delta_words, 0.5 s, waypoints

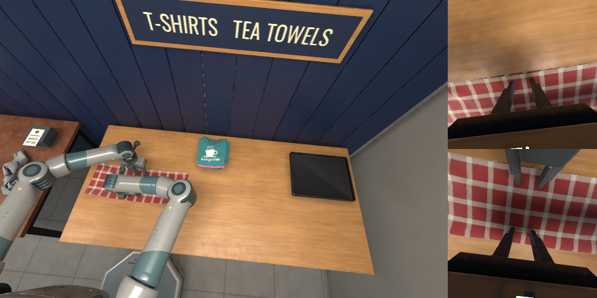R -459 1156 312, 1 100 6, 99 0 -10, 43. L -447 1155 445, -1 100 -7, 100 0 -10, 43. Base. Camera 1970, 3 88 47, 100 -4 0

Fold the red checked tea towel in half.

R down 2 tipaway 0 close 4 L down 3 tipaway 0 close 17 B500500500
